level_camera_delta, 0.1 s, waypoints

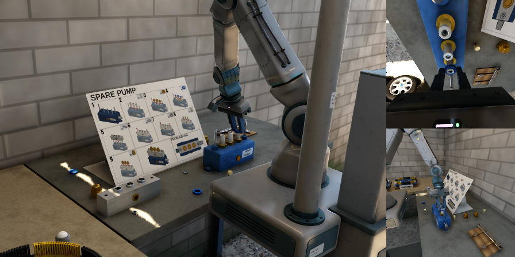R 177 467 1358, 27 92 27, -70 0 71, 27. Base. Camera 587, 1 33 94, 100 -4 0

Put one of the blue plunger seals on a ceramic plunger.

R500528500499500500488 B500500500
